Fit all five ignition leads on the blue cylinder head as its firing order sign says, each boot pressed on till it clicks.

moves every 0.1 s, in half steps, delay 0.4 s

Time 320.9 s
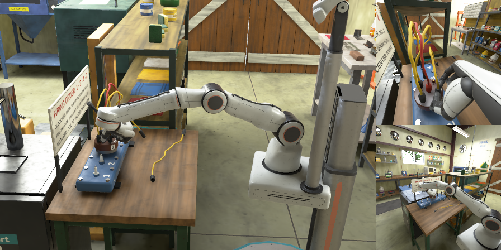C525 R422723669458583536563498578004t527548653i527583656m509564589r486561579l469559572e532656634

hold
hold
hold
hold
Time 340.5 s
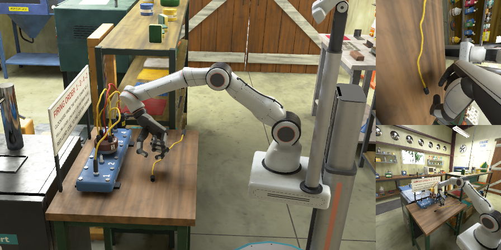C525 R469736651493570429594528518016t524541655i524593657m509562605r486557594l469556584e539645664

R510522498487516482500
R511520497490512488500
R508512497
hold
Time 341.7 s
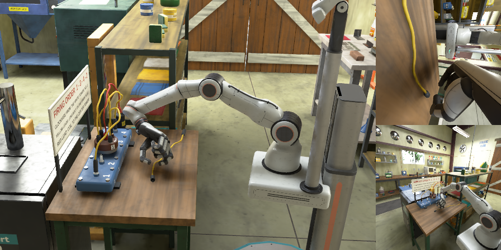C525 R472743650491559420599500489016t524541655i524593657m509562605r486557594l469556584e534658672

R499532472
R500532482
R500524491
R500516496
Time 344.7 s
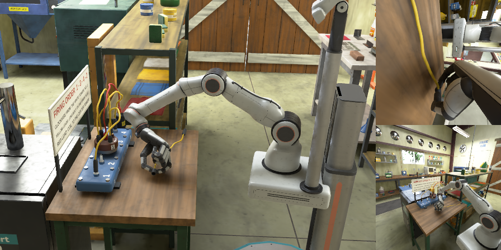C525 R473746641486564424599512492002t525548654i528583658m509561592r486558582l469559574e537648666

R511472501518500530500
R509474505516500531500
R508474506516502531500
R508472506516502531500
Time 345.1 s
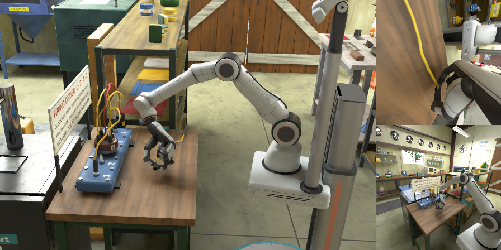C525 R474741641472569433593536498003t525549653i529583658m509563590r486560580l469560573e550631661

R506472505515502532500
R503474506515502532500
R502474510515502532500
R499474511515500532500t503516494i500481488
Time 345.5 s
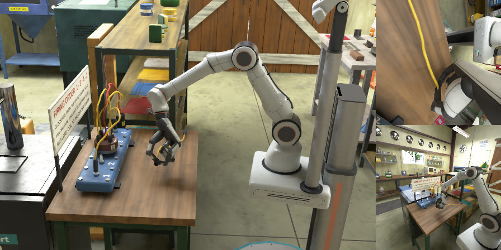C525 R475735643455568442582557503004t525549653i529583658m509564589r485561580l469560572e565618656

R495476513515498532500
R492476516515498532500
R488476519516496531500
R483474520518492530500
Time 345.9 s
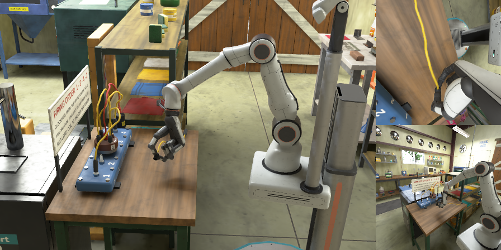C525 R474730644438560450565575509004t525549653i529583658m509564589r485561580l469560572e581610653

R477476522519490528500
R476478524520488526500
R473478526521486525500
R470480527523484521500
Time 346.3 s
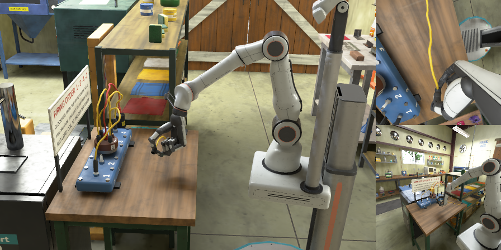C525 R471724648425548454544587520004t526548654i526583657m509564589r485561580l469560572e592607650

R467482528524484519500
R466482527525482517500
R466482527526480516500
R464484526527480514500
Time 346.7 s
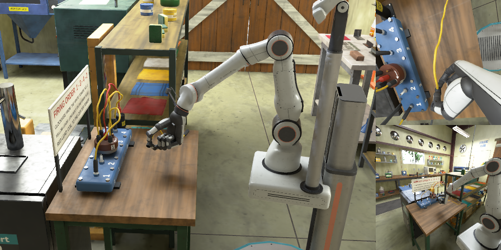C525 R465719653421539453523590537004t526548654i526583657m509564589r485561580l469560572e595606650

R464486526527480514500
R466488527526480511500
R466488527527478509500
R465490524525478508500
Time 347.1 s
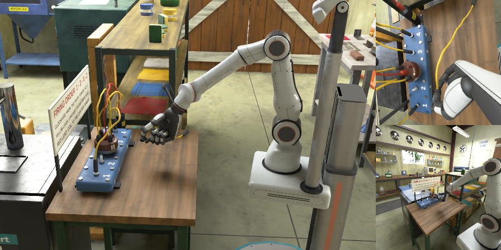C525 R457714659424538448502582557004t526548654i526583657m509564589r485561580l469560572e591607651

R467490524525478508500
R468490522525478508500
R469490520526478507500
R469492520526478507500
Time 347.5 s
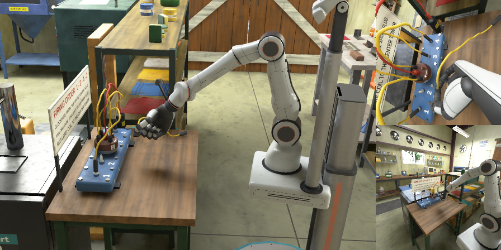C525 R450713664429543444487570570004t526548654i526583657m509564589r485561580l469560572e587608653

R471492521526476507500
R472494519526476507500t501518492i503481489
R473494517526476507500
R474494516526478507500
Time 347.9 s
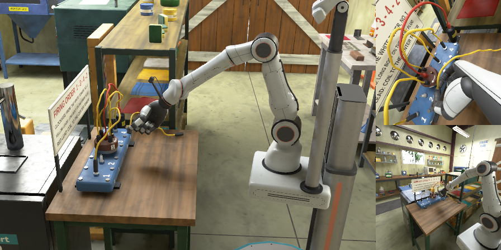C525 R442711668437550441470555578004t526548654i526583657m509564589r485561580l469560572e581610655

R476494517524478506500
R476496515524476506500
R477496513526476507500
R478496511526476507500
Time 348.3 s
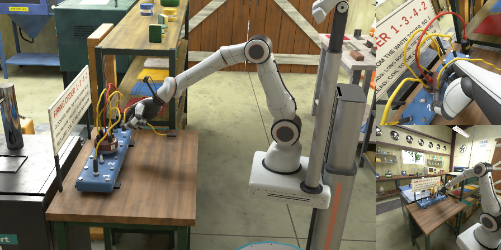C525 R436711673446559440452537580004t526548654i527583657m509564589r485561580l469560572e575613658

R479496509524476506500
R478498511524478506500
R481500510524478506500
R490500506515486506500
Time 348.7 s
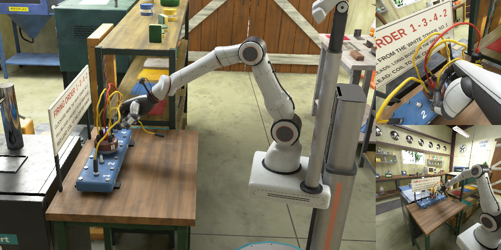C525 R430711676455569443437520575004t526548654i527583657m509564589r485561580l469560572e570616660

hold
hold
hold
hold
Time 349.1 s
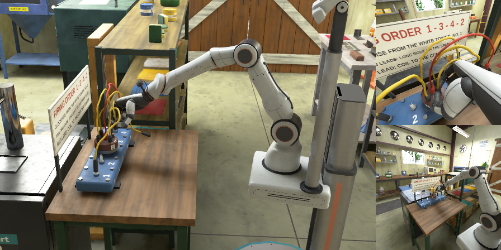C525 R426712679462577449423504564004t526548654i527583657m509564589r485561580l469560572e566619662

R493502505506494501500
R486506509514488503500
R484512510512490502500
R487516507506494501500
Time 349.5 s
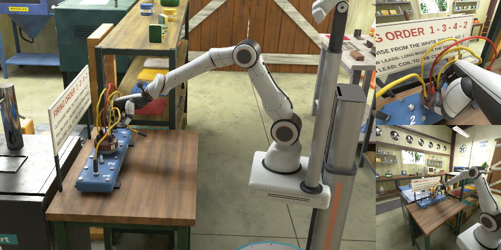C525 R425712679462578450422502563004t526548654i527583657m509564589r485561580l469560572e566619663

R493510505
hold
hold
hold
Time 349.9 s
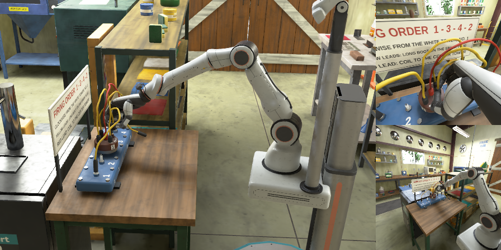C525 R423714680464581453418497557004t526548654i527583657m509564589r485561580l469560572e563621664

R503502499503500504500
R504508502504500505500
R504510502503500504500
R504510502
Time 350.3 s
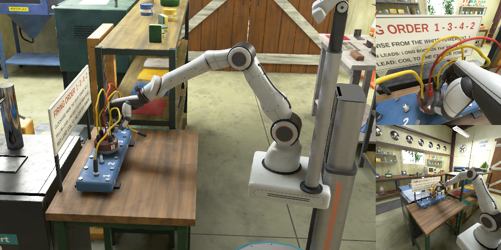C525 R422715681465581453418496557004t526548654i527583657m509564589r485561580l469560572e561622664

R503510499
R503510499
R503512499
R502510501
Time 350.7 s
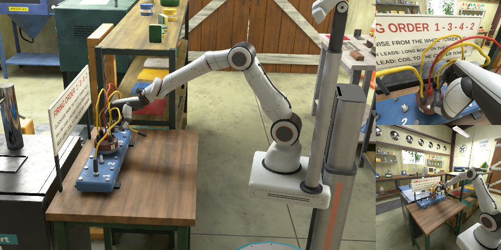C525 R422717681463581455418493556004t526548654i527583657m509564589r485561580l469560572e561622664

hold
hold
R502502501
R502506501
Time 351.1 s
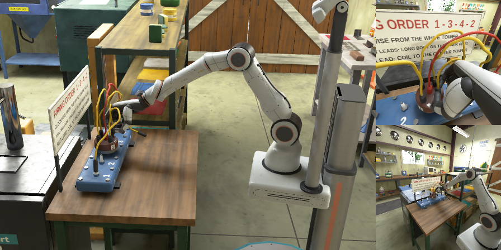C525 R422720681463581455418493556004t526548654i527583657m509564589r485561580l469560572e560623665

R502512501
R502516501
R502520501
R502520501
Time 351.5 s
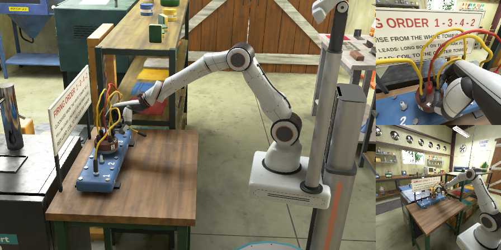C525 R422720681462581455418493556004t526548654i527583657m509564589r485561580l469560572e560623665

R503524499
R503522499
hold
hold
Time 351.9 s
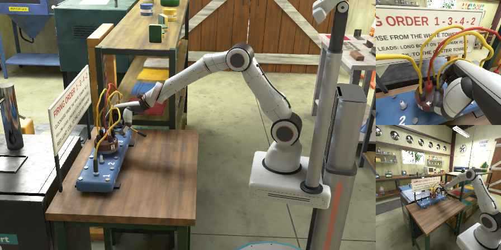C525 R422722681462581455418493557004t527548654i527583657m509564589r485561580l469560572e559624665

R501512498t499514495i502485493
R501508498t499505499i500495498
R501504498t500499500i500501500
R501500498
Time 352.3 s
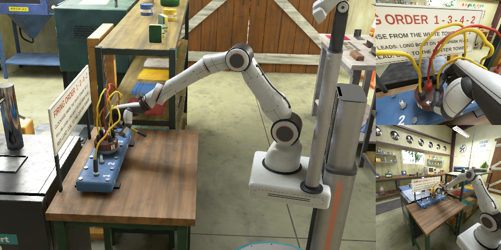C525 R422723682462581455418493557004t528548653i527583657m509564589r485561580l469560572e559624665

R501498498t500498500i500502500
R503494499t500497500i500502500
Rt499493502i499507500m500499502r500499502l500499502
R504492500t498492501i498508499m500499508r500500505l500500504
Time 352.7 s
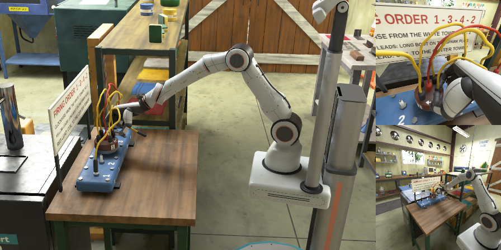C525 R422723682462581455418493557005t528548653i527584657m509564589r485561580l469560572e559624665

R513484505t497496501m500497511r500499506l500498505
R523474512t498500500i499502500m500498510r501495506l501497508
R544468516502500496500i499500500m500500508r501496506
R563466517502500492500t499501500r500499506l501499503
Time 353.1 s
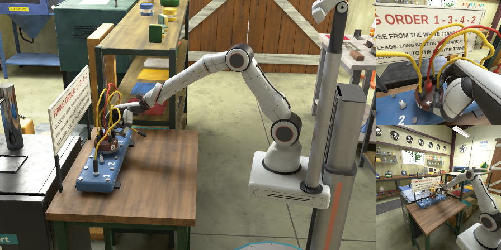C525 R422723682463581455418493556011t528544654i527587657m509564590r485561580l469560573e559624665

R578468516505500487500r500501505l501500502
R585476515507500481500m500500501r500500503l501500502
R591482516510500480500r500500502
R595486520511502479500l500499502
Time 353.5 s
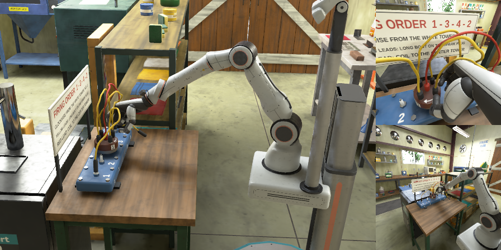C525 R427719684463582456418494557016t525540655i525593657m509561602r486556588l469556581e564620665

R596492523512502477500
R593498528515502476500m499500501
R585506540516502474500l501500500
R576512553519504472500m500500501
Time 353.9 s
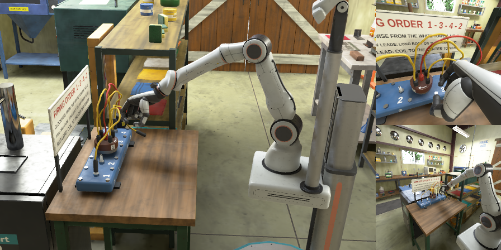C525 R445713687472587460418499557016t524540655i524593657m509562605r486557593l470556584e577612661

R554520564521508473500
R528524571523510474500
R499530580525510474500
R476534585527512478500
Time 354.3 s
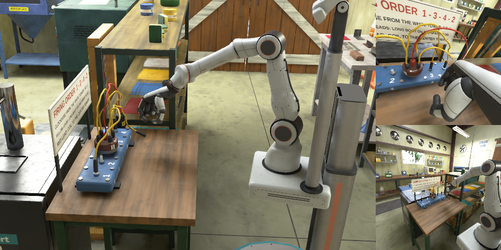C525 R466713694485594470420506560016t524540655i524593657m509562605r486557594l469555585e589608657

R458536582526514480500
R447534576525514482500
R438534571526514484500
R435534568525516486500
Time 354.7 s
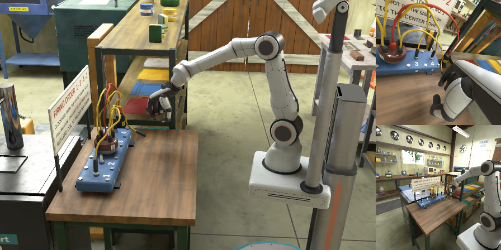C525 R474719710501599485427511567016t524540655i524593657m509561606r486557594l470555585e585610660

R435538563525516486500
R437540560525516486500
R453538548521512491500
R472534533513506496500
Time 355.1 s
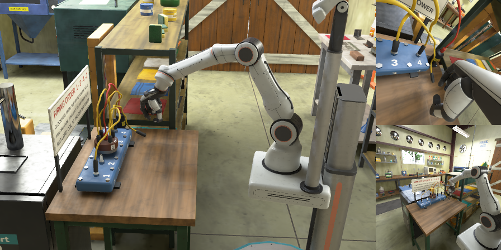C525 R463727729515599501436508576016t524540655i524593657m509562606r486557594l470555585e566619667

R489518517
hold
R500498500504500502500
hold
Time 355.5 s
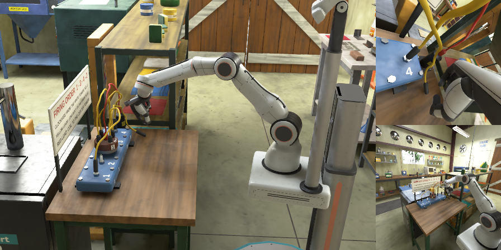C525 R451735742526596514446503584016t524540655i524593657m509562606r486557594l470555585e547637672

hold
R504514505501502498500
R505530507504504497500
R503546508504506497500
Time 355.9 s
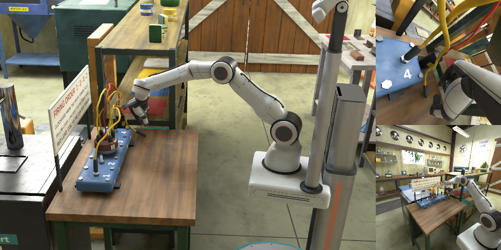C525 R450737744527595516446500584016t524540655i524593657m509562606r486557594l470555585e545640672

R500550504504506497500
R499546502
R496538498
R495526497502500501500
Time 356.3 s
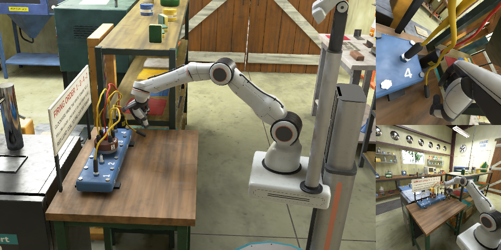C525 R450741745528594517448500585016t524540655i524593657m509562606r486557594l470555585e544642673

R496516495
R499508497
hold
hold
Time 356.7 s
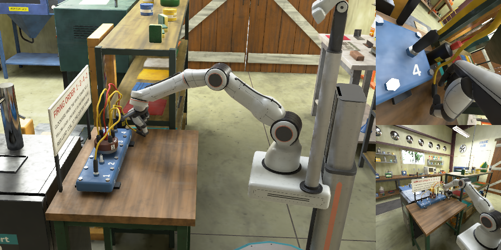C525 R449751746530594518450499587016t524540655i524593657m509562606r486557594l470555585e540648674

hold
R503500499t500505500i500495500
hold
R504500500i501495500
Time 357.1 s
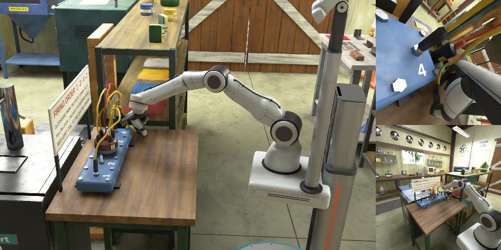C525 R449754746530594518450499587016t524540655i524593657m509562606r486557594l470555585e539650674

Rt500502500i501495500
Ri501495500
R504498502t500502500i500495500
Rt500503500i500495500
R504500500t500499500i500498500
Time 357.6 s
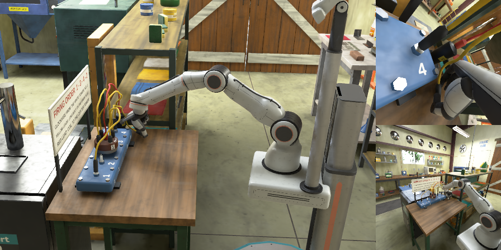C525 R449754746530594518450499587009t524545655i525588657m509562606r486557594l470555585e539650674

Rt501505497i501494496m500500498r500500498l500500499
Rt501513494i502488493m500499495r500500496l500500496
Rt502518491i503484490r500500496l501501496
Ri503485492m500500495r500500496l501501496
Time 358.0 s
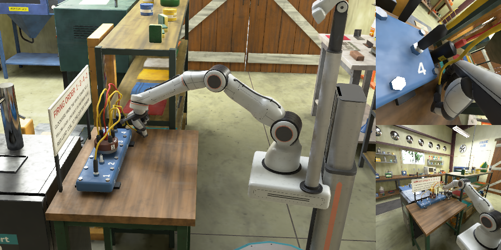C525 R449754746530594518450499587005t524546655i525583657m509562606r486557594l470555585e539649674

Rt502518492i503484493m500500495r500500496l501501496
Rr500500496
R501496498i503484492m500500496r500501496l500501497
Rm500500496r500501496l500501497
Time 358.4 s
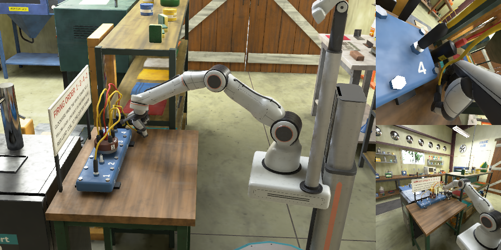C525 R449754746530594518450499587003t524547654i526582655m509561601r486557590l470556581e539649674

hold
Rt502519491m500501496r499501496l500501497
hold
hold
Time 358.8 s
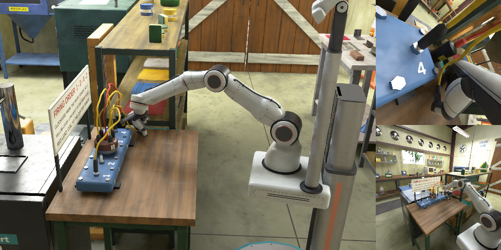C525 R449754746530594518451499587002t524547655i526581656m509561595r486557585l470557577e539649674

R514482487501502503500m500502498r500502499l500501499
R525466473502508505500
R534460461504516513500
R539466455508522520500r499502499
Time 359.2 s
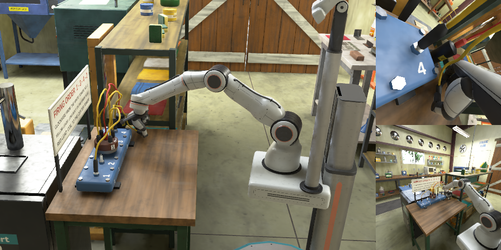C525 R449754746530594518450499587003t524548655i526581656m509562591r486558581l469558573e539649674

R544468451508526524500
R544468446506526523500
R546470438505524525500
R546470429507520526500
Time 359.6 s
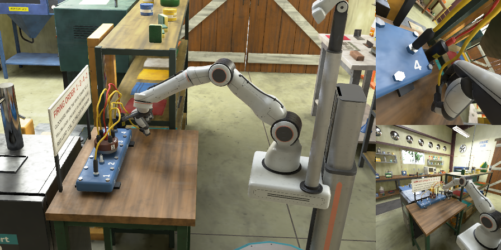C525 R454748740524595518458493591004t524548655i526581656m509564589r486560580l469559573e543641671

R546466420508518529500
R541466413506516528500
R536466406505514530500
R528466399504510531500
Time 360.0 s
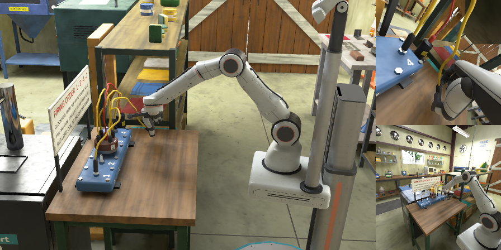C525 R463742727507598520478482596004t524548655i526581656m509564589r485561580l469559573e553629663

R515468397503508529500
R501470399504506527500
R485470400502506526500
R472470402501506523500
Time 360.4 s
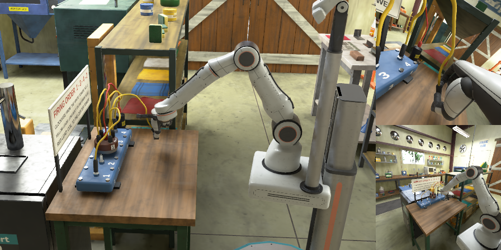C525 R470734708486595526494473596004t524548655i526581656m509564589r485561580l469559573e564618653

R458472408502506522500
R445476415501508519500
R431480424499510515500
R422482430498514512500
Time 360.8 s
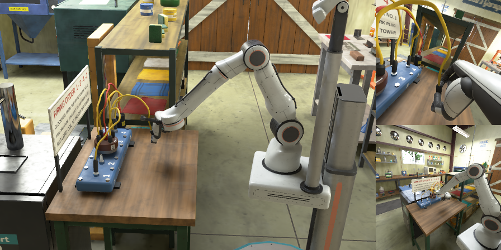C525 R468727686467589530505470595004t524548655i526581656m509564589r485561580l469559573e570615644

R415484438496518512500t503519490i503485493
R414488444494520512500
R418492458490520511500
R423494467486520509500
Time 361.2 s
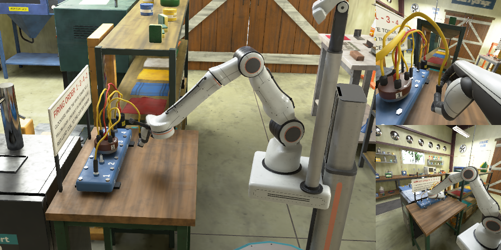C525 R454722668458584535516470594004t524548655i526581656m509564589r485561580l469559573e564619636

R431496477484520510500
R439498484484518510500
R444500487482516509500
R449504489482512509500
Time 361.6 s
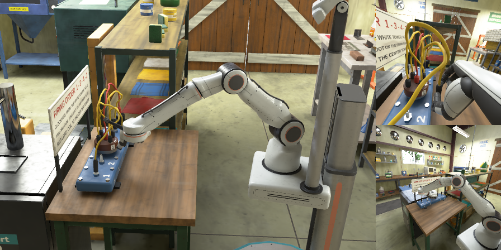C525 R435720657458583537534476591004t524548655i526581656m509564589r485561580l469559573e548633628

R452508493484508510500
R463514494488506510500t502520491i503482491
R474518498
R487510500500498504500
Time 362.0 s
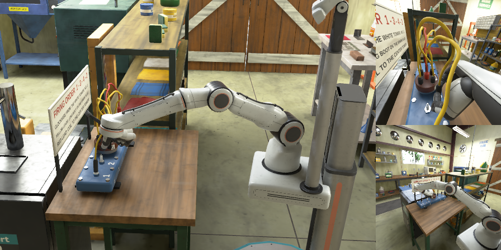C525 R422720652459585533548490587004t524548655i526581656m509564589r485561580l469559573e536651626

hold
R502494501
hold
hold
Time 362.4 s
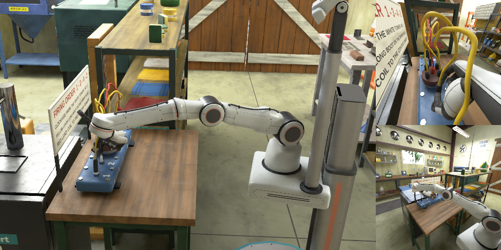C525 R414724650457585529552498585003t524548655i529581657m509564589r485561580l469559573e529666626

hold
hold
R504498505
hold
hold
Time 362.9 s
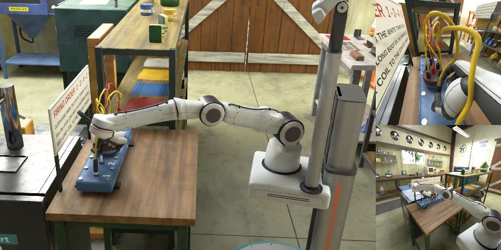C525 R414724650455585529552498586003t524548655i529581657m509564589r485561580l469559573e529666626

hold
R504498502498500499500
R504500502496500495500
R504504502494500495500
R504508502
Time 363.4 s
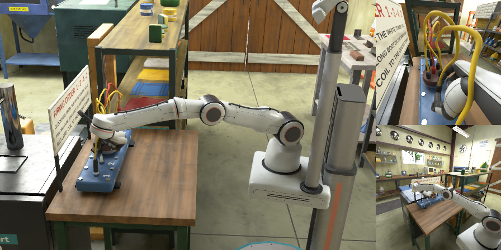C525 R414724651455585529552499586003t524548655i529581657m509564589r485561580l469559573e529665626

R504508502
R504508502
R504508502
R504508502
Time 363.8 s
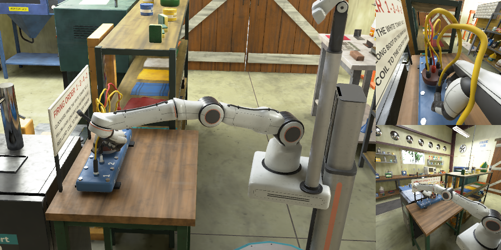C525 R414725651458587526552500586003t524548655i529581657m509564589r485561580l469559573e529667627

R504508502
R504508502
R504510502
R504512502
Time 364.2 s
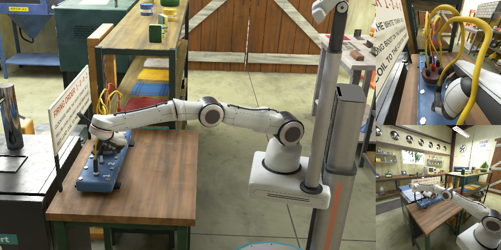C525 R414728651458587526552500586003t524548655i529581657m509564589r485561580l469559573e529668627

R502510501
hold
hold
hold
